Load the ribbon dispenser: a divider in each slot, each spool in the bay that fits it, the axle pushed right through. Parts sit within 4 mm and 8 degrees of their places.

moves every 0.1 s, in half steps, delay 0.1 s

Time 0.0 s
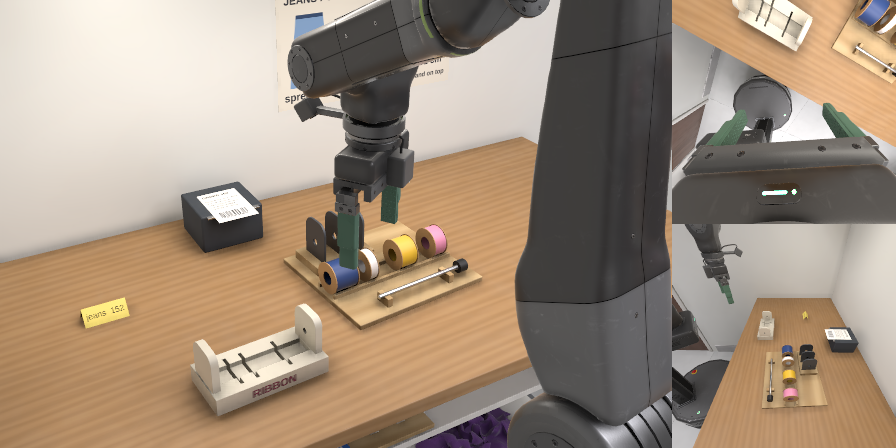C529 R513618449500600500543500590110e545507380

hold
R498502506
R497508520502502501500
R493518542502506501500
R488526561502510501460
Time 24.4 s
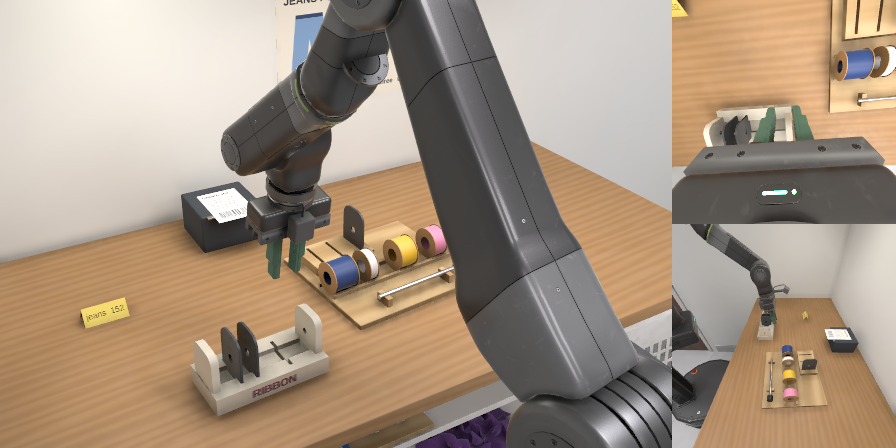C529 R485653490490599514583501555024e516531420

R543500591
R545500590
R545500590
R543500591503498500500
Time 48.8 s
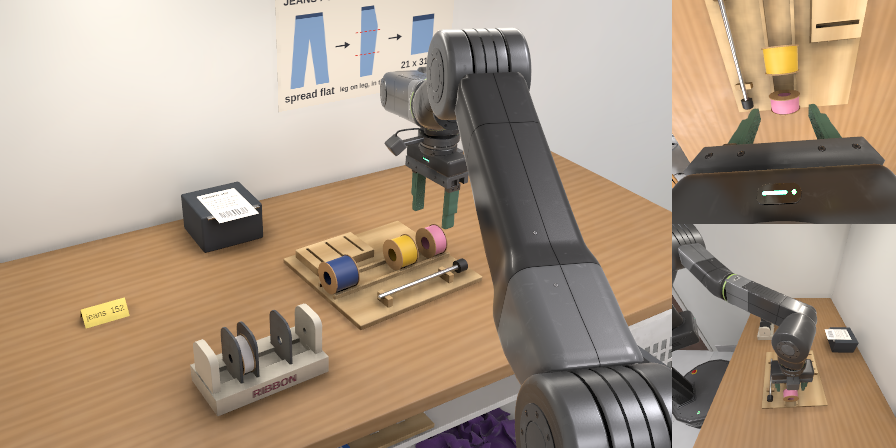C529 R545662546500600499444501583070e542568460

hold
hold
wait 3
R501506498
R501516498
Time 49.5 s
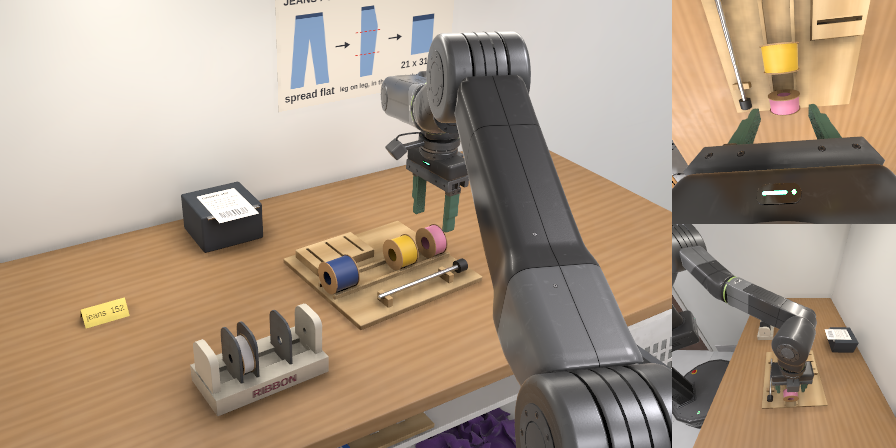C529 R545664547500600500444500583070e542569461

R501528498
R500532497502500501500
R500534497
R500532497
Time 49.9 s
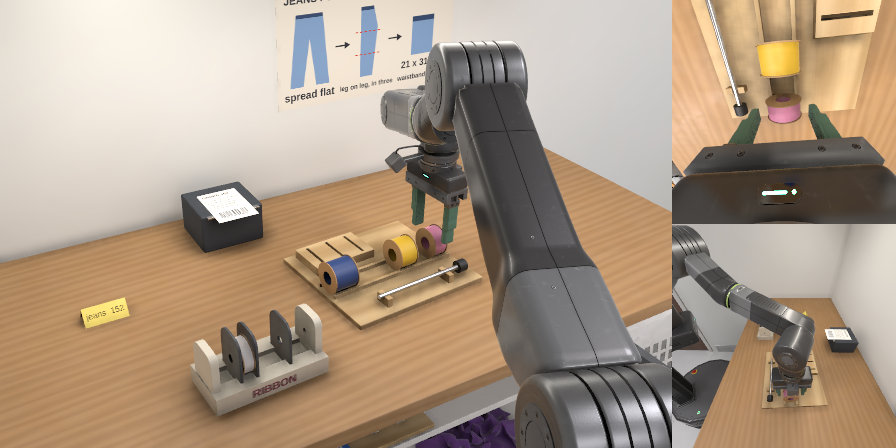C529 R545670547500600500444500583070e542572462

R501526498
R501514498
R501504498
R500500497
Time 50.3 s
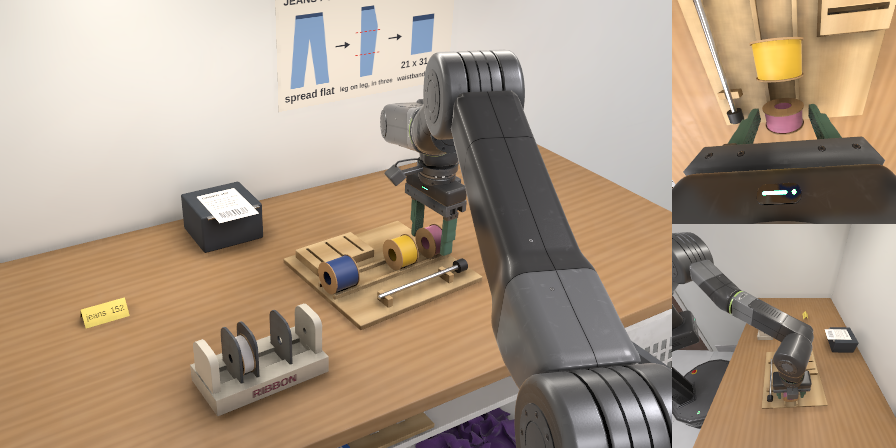C529 R545675547500600500444500583070e542576463

R500498497500500500460
R500498497500500500460
R501498498500500500460
hold
hold
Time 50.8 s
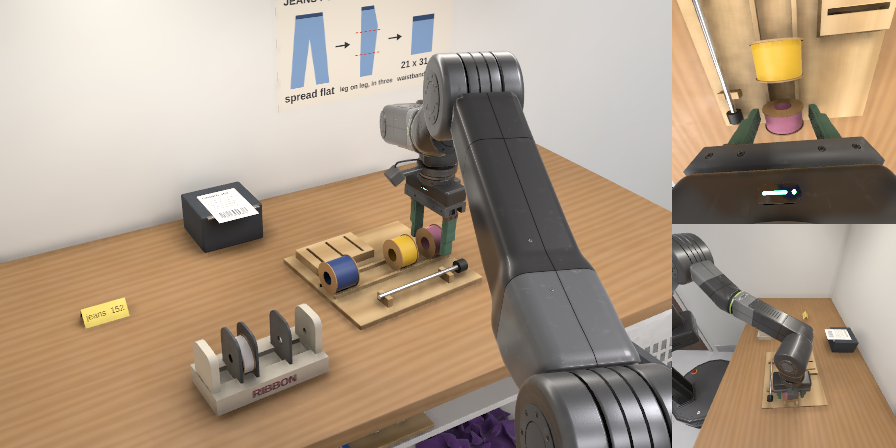C529 R545676547500600500444500583064e542576463

R500498497500500500460
R501498496500500500490
R500498497500500500490
R501498498500500500490
hold
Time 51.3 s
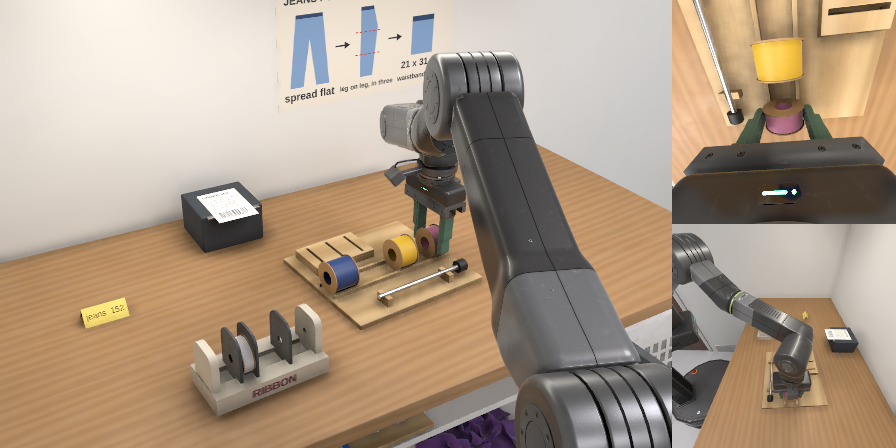C529 R545676547500600500444500583055e542576463

hold
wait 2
R500484497
R500464497
R501440496
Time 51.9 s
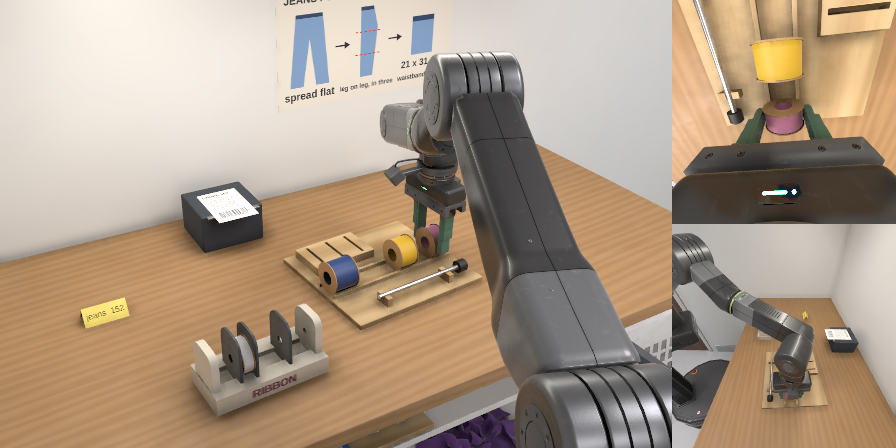C529 R545675547500600500444500583055e542575463

R499422494
R489410481
R473410466
R453426446
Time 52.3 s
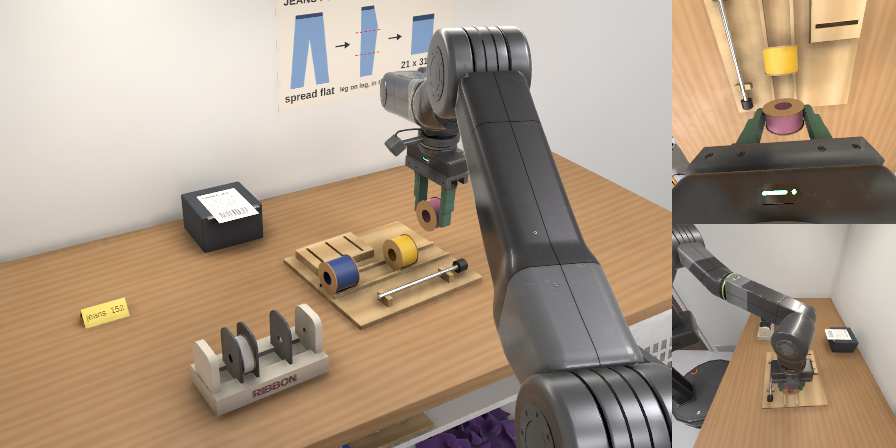C529 R544659545500600500444500583055e542566459

R440450431
R431472422500502500500
R428488420
R427496418
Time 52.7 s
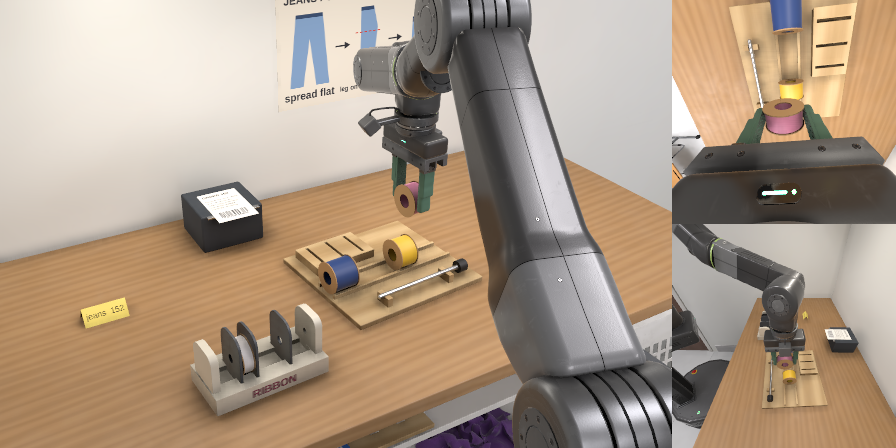C529 R532648531500600501444499583055e536549447

R427496418
R428496417
R429496418
R428496420
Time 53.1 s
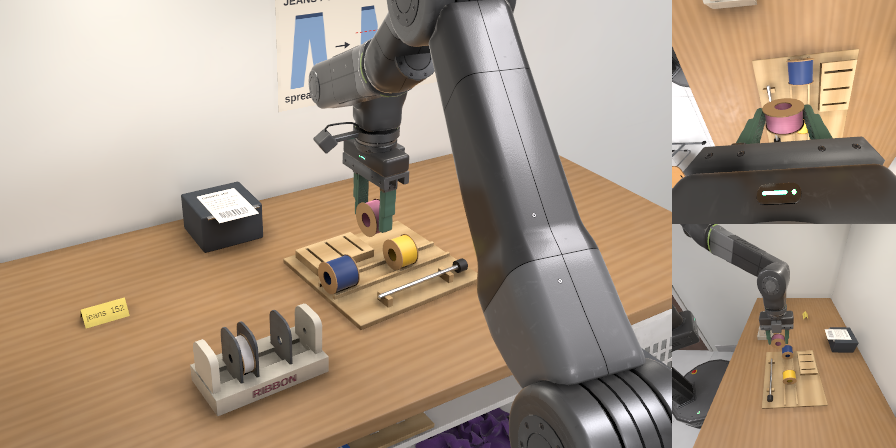C529 R515647514500600501445499583055e529539436

R427496418
R428496417
R429496418499502502500
R428496420
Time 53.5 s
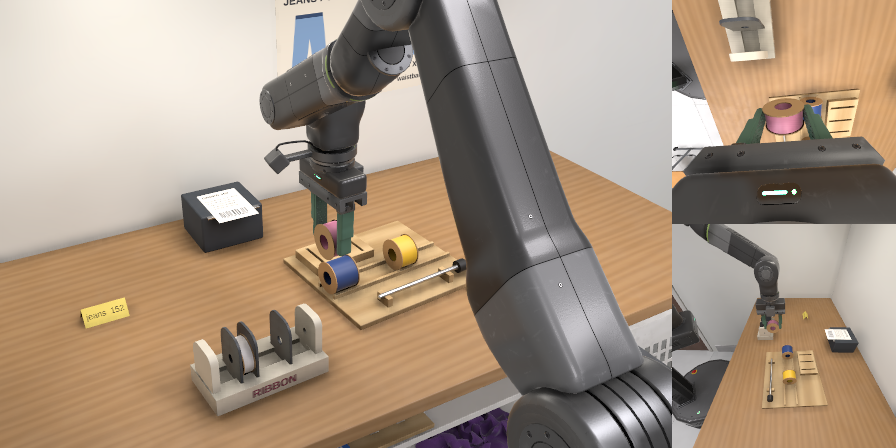C529 R499647496500600501445500583055e522532425

R427498418
R427498418
R429498418500500500500
R429500418
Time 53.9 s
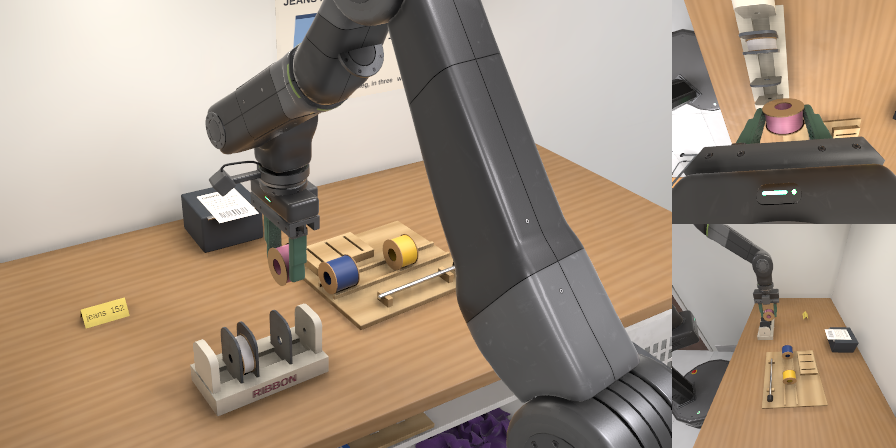C529 R483647478500600500445500584055e515528414

R430506421
R438514432
R451520445
R471522465
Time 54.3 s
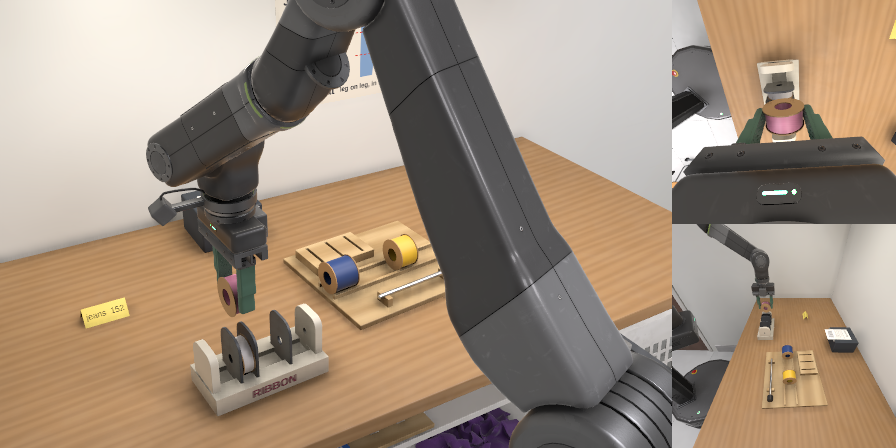C529 R468648461500600501446499584055e508527405

R488520483
R496512495
R501502498
hold
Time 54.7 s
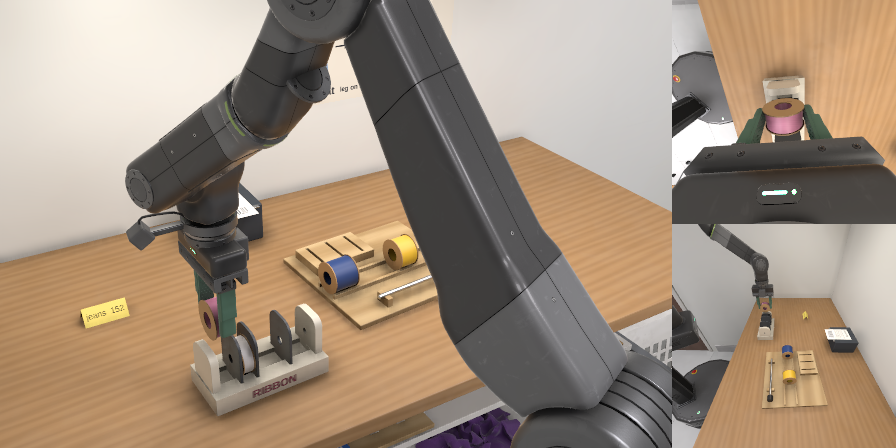C529 R464653456500600500445500584055e504529404

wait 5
R503500500
hold
R501498498
hold
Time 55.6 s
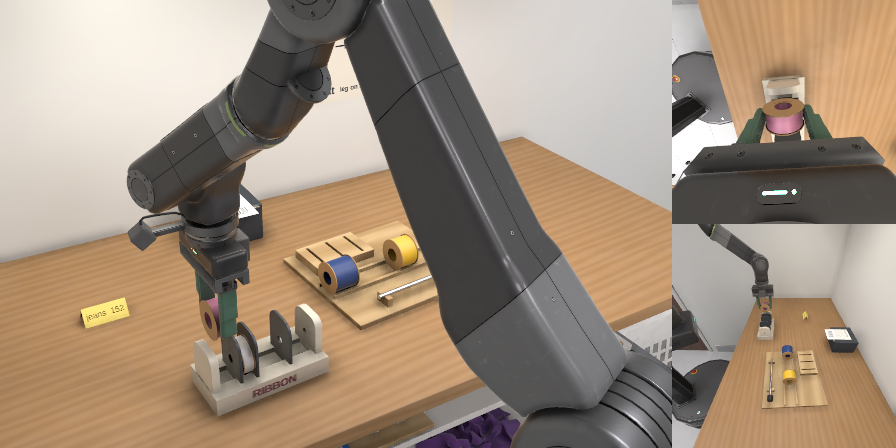C529 R464653456500600500445500584055e505529405

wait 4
R501502498500502500500
R500506500
R498510499
R501514498
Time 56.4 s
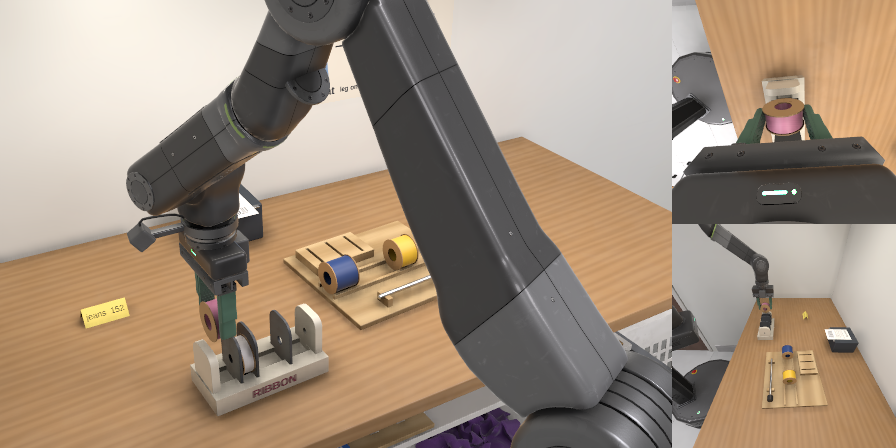C529 R464654457500600500446500584055e504530405

R501522498
R501532498
R501540498
R501544498
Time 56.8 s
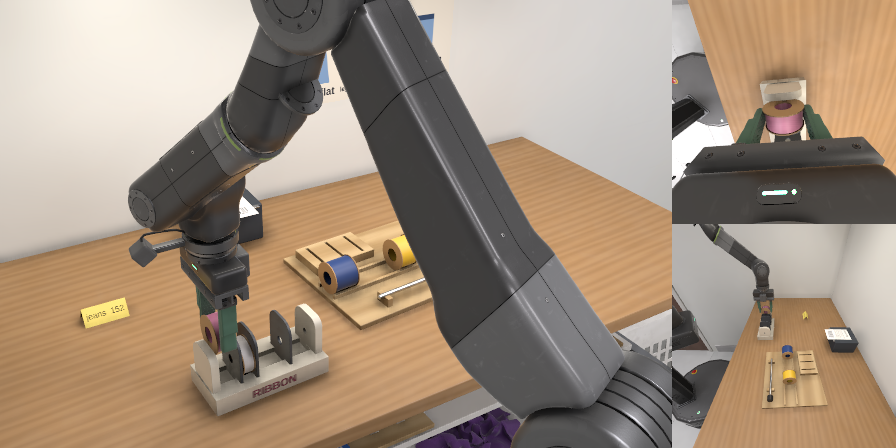C529 R464660457500600500446500584055e502532407

R501544498
R501540498
R501530498
R501518498
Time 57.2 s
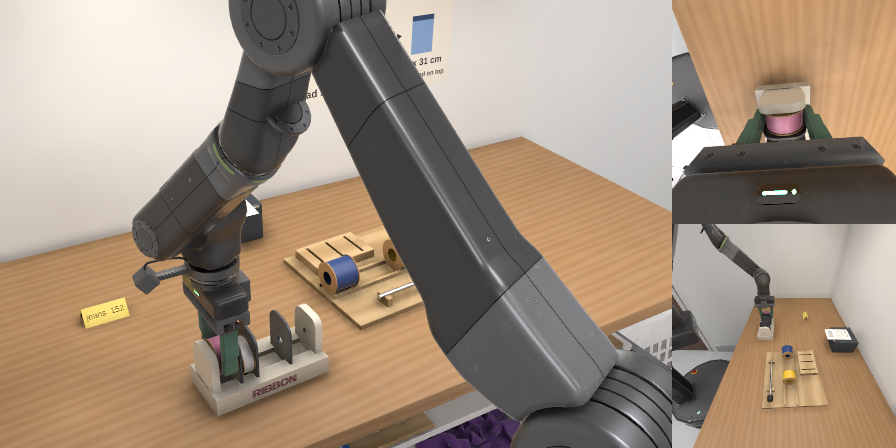C529 R463670457500600500446500584055e497537410

R501508498
R501504498
hold
hold
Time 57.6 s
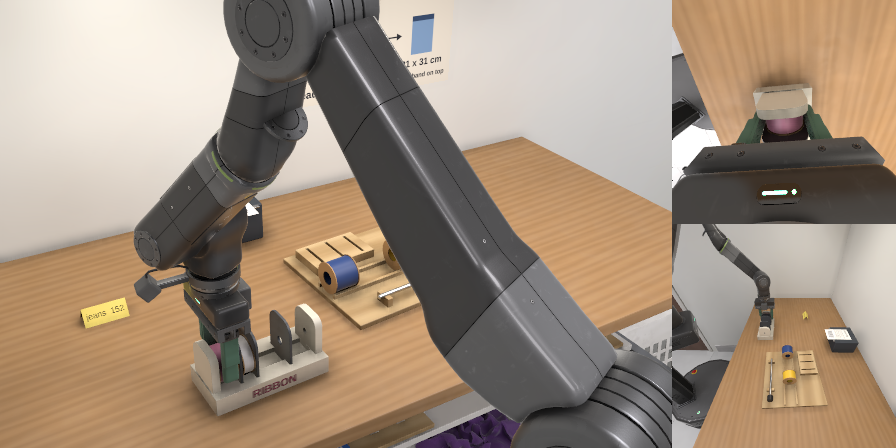C529 R463672457500600500446500584055e496539411

hold
R501498498500500500510
hold
hold
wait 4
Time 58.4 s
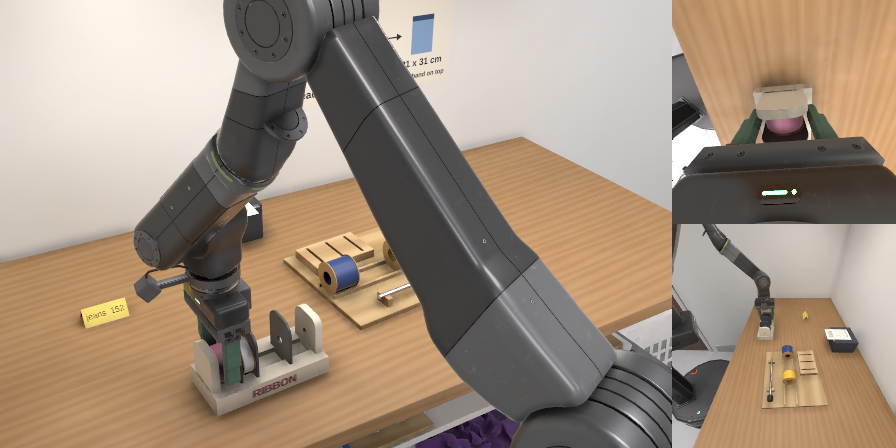C529 R463672457500600500446500584065e496539411

hold
R501484498
R501466498
R501444498
R503430502502500501505
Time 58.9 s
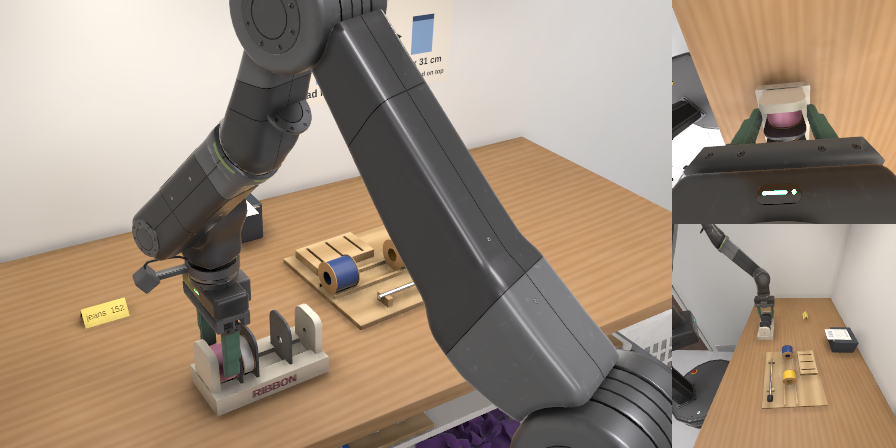C529 R464667457500600500446500584065e497537410

R519430525
R537442551
R551466572
R557488584498498499500
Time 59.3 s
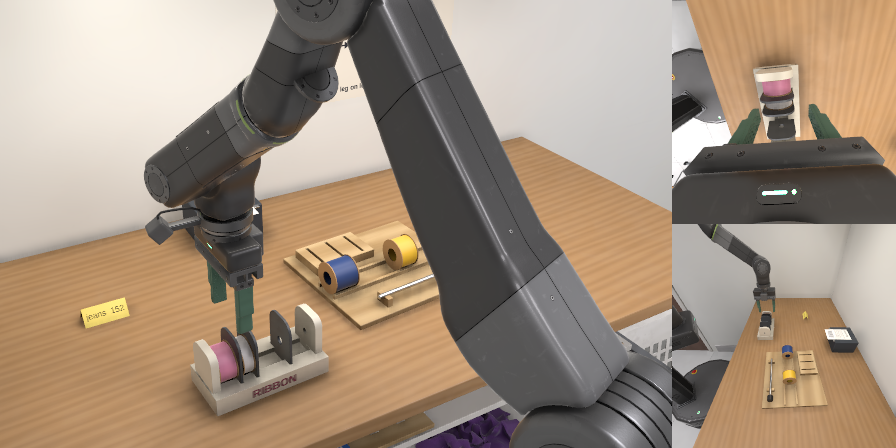C529 R469653465499600501446499584070e506530408

R560500586
R560502586
R561500585
R561500585
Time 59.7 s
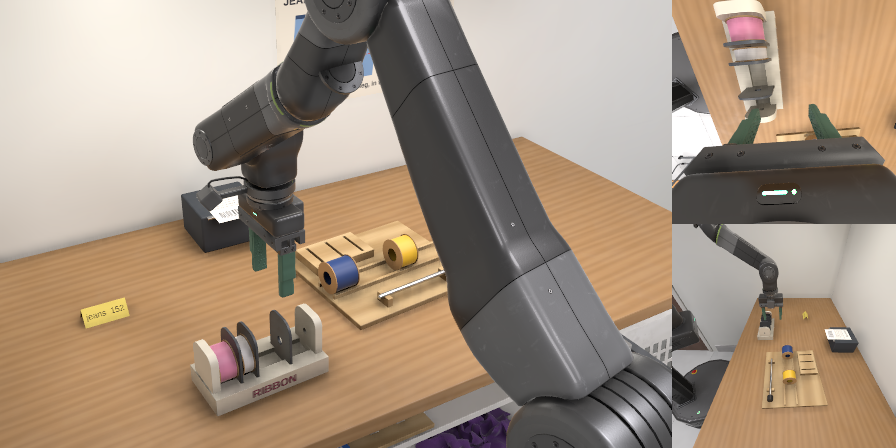C529 R482653484499600500445500584070e511534419

R560502586503498500500
R560504586
R559510584500498500500
R556516581
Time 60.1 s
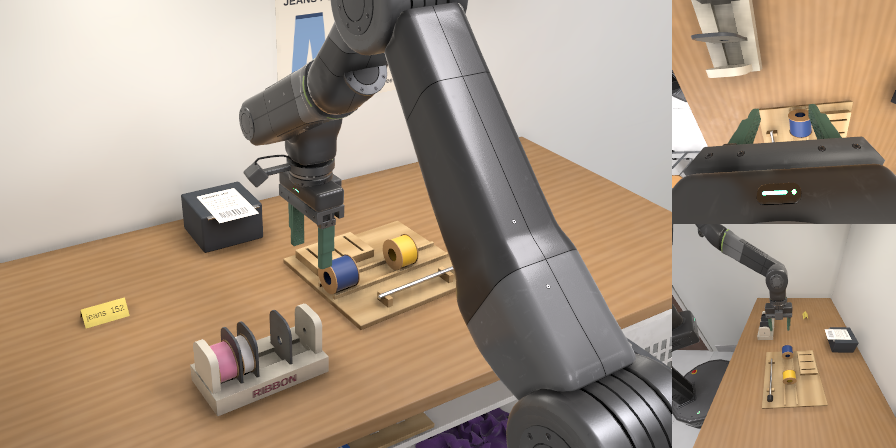C529 R495654504499600500444500583070e517540431

R547526567
R537532551
R521532529
R511526511
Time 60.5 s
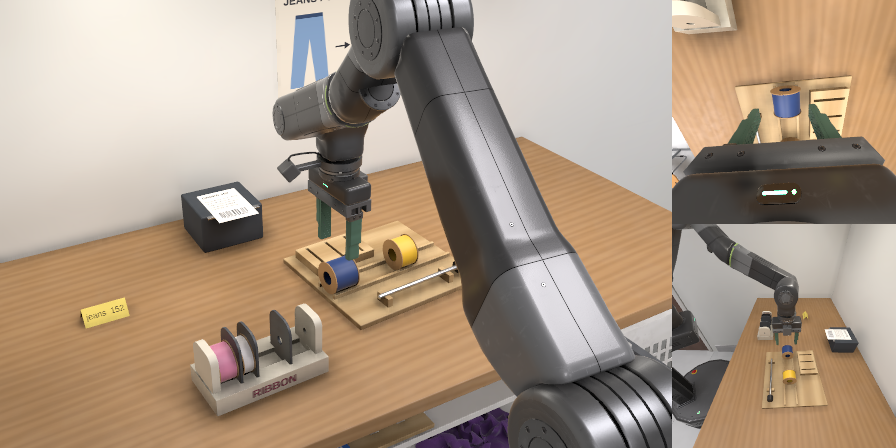C529 R504661518499600499444500583070e521550442

R503512502
hold
R500498497
hold
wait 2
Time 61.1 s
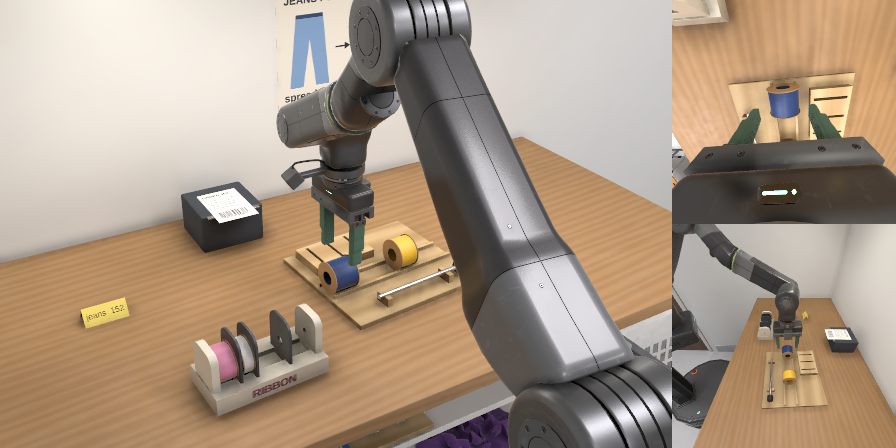C529 R505664519499600500444500583070e521552444

hold
R501498496
hold
R500496497
hold
R500498497
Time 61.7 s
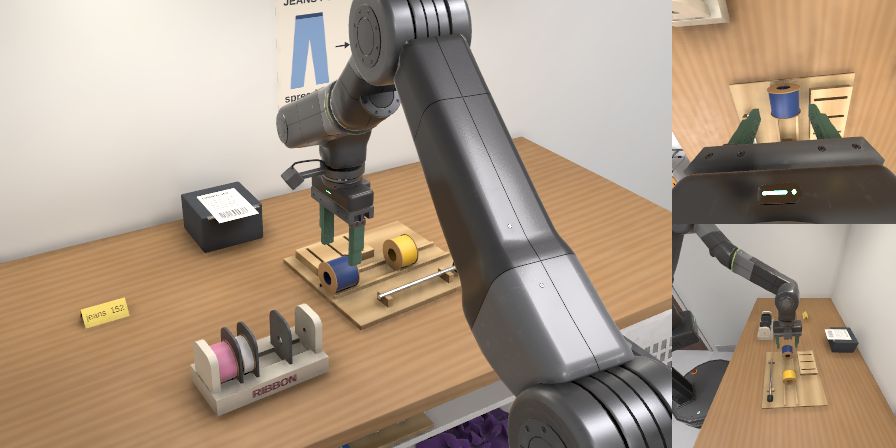C529 R505664519499600500444500583070e521552444

hold
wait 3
R500506497
R500516497
R500526497
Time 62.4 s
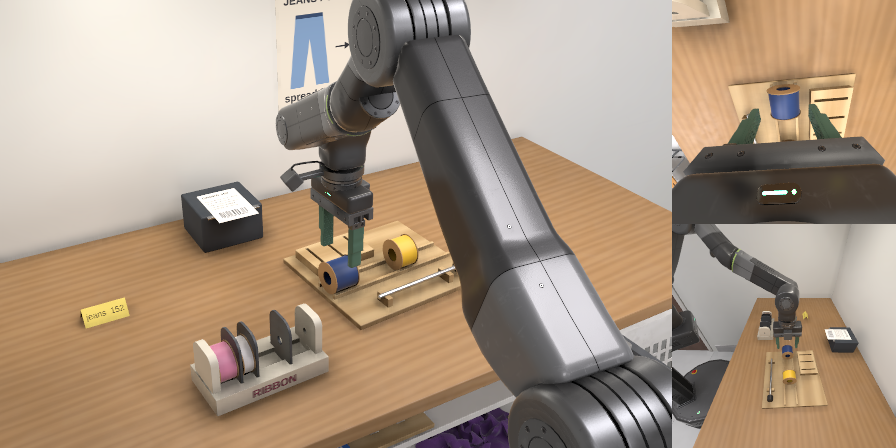C529 R504665519500600500444500583070e521552444

R498532499501498498500
R497534498
R500532497
R501524498
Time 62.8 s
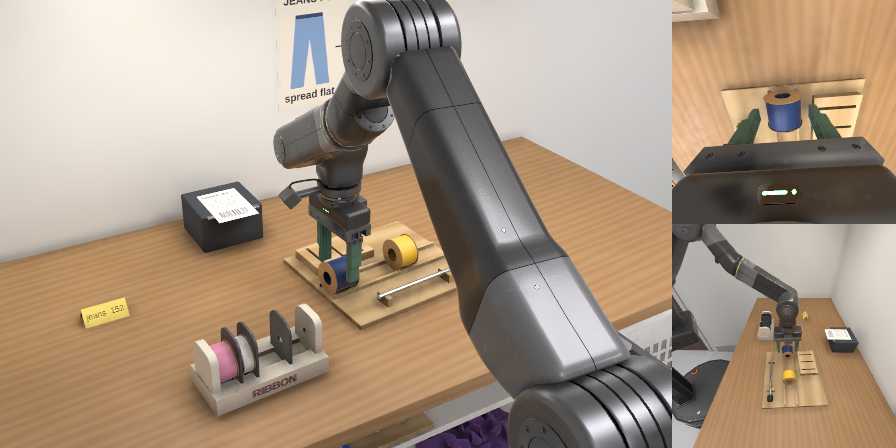C529 R504672519500600500443500582070e519556446

R502516497
hold
R500500497
R501498498500500500460
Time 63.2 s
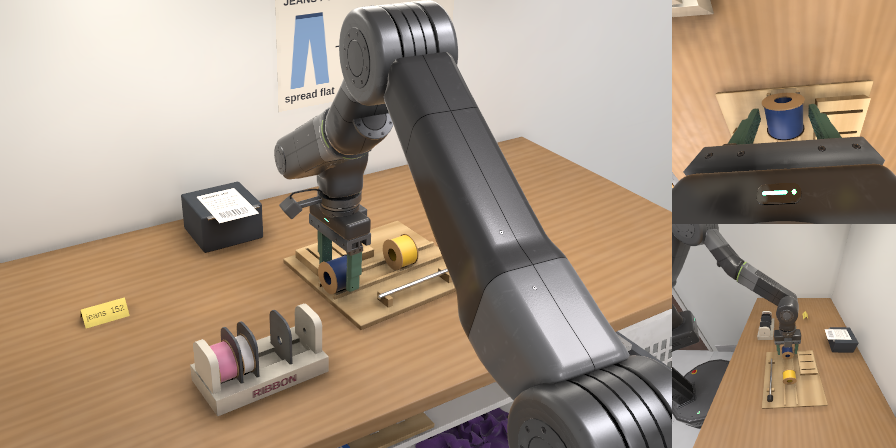C529 R504676519500600500443500582070e519559448

R501498498500500500460
R501498498502500501460
R500498497502500501460
R500498497500500500490
R500498497500500500490
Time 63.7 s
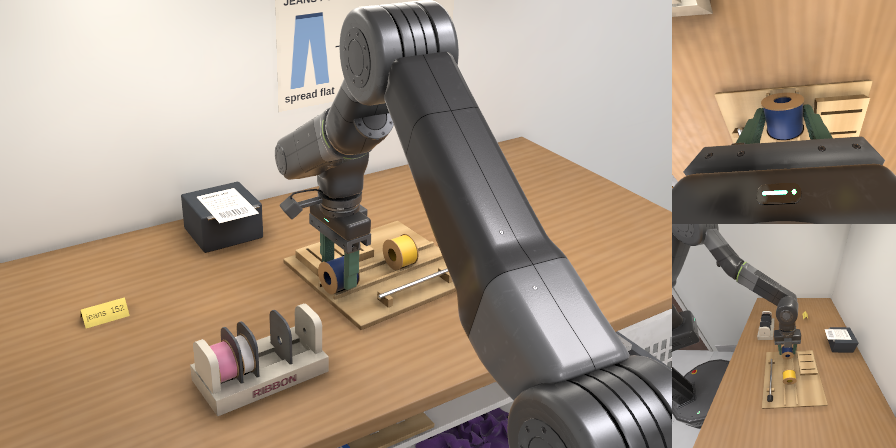C529 R504676519500600501443499582055e519559448

R501498498500500500490
hold
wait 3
R501482498
R501466498
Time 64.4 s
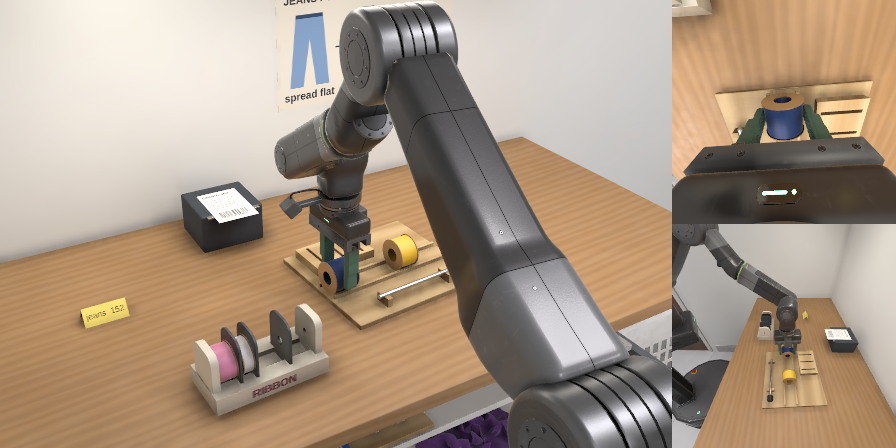C529 R504676519500600500443500582055e519559448

R501444496
R499426492
R492410481500502500500
R484410465
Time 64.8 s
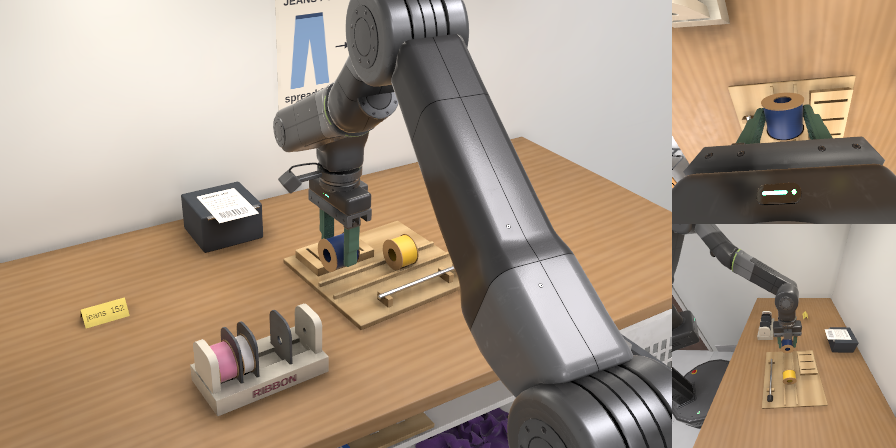C529 R504662518500600500444500583055e520552444

R472426441
R463448421
R457470409500502500500
R454486406
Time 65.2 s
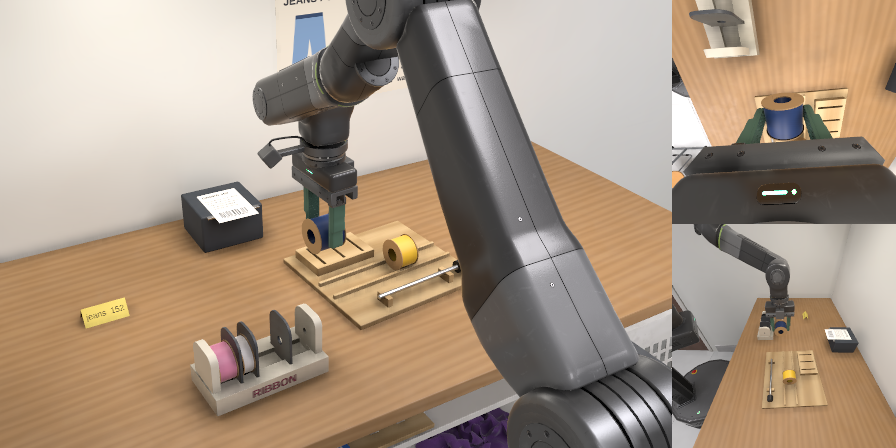C529 R497648504500600501444499583055e520539432

R454494406
R455496405
R455498405500502500500
R455504407
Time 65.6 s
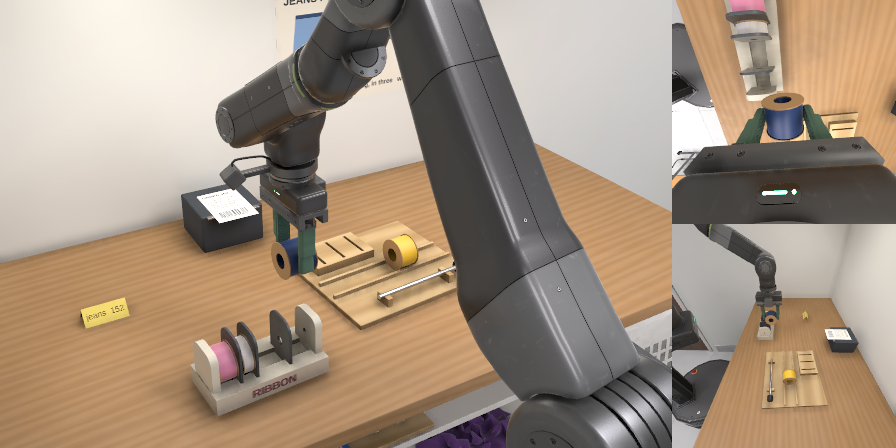C529 R487647483500600501445499584055e517531419

R461512420
R470518434
R482522458
R491522478
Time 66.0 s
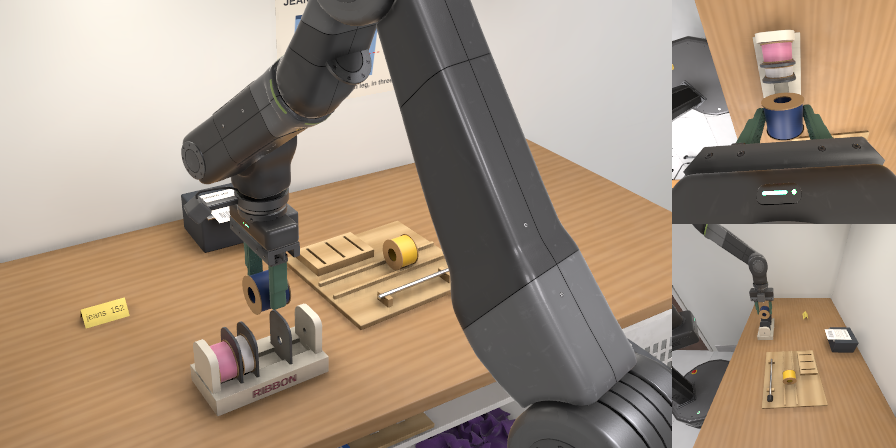C529 R479651467500600501446499584055e513527410

hold
R501502498
hold
hold
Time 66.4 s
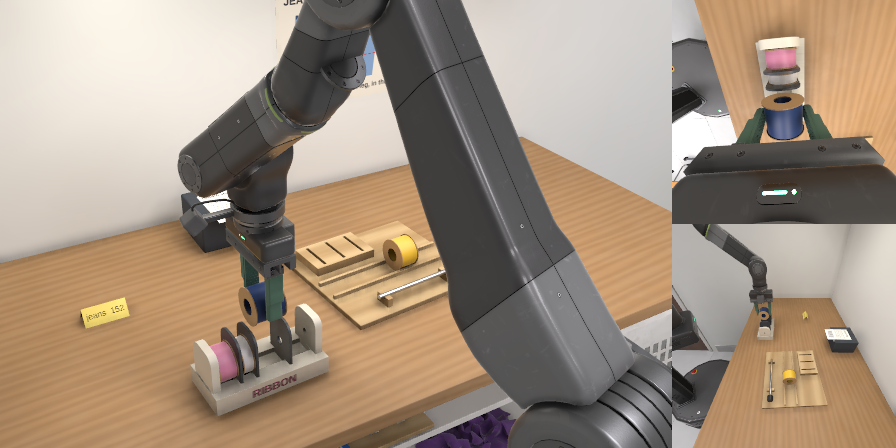C529 R478653466500600501446499584055e511528410

hold
hold
hold
hold
R501500498
hold
R501498498
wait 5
R501500498
R501504498499500502500
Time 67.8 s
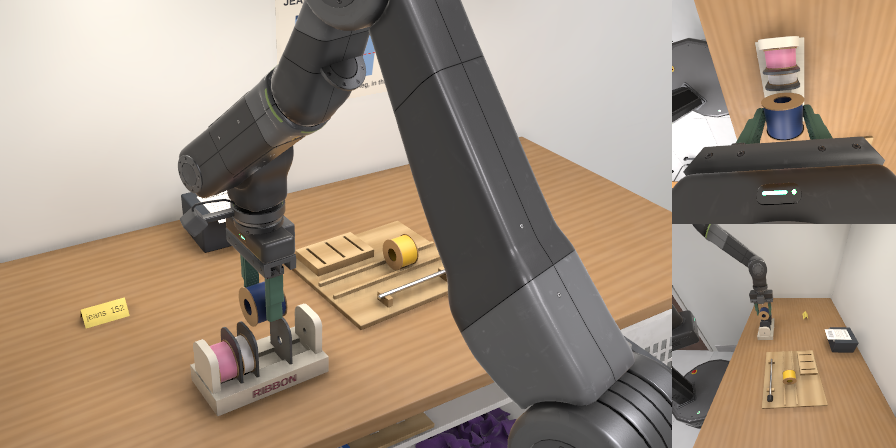C529 R478653466500600501446499584055e511528410

R501510498
R501514498
R501522498
R500532497
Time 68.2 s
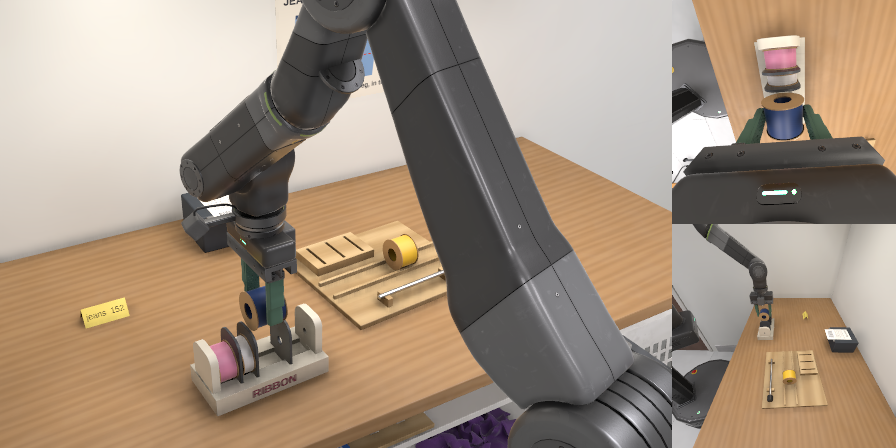C529 R478656466500600500446500584055e510529411

R500540497
R501544498
R501544498
R501540498
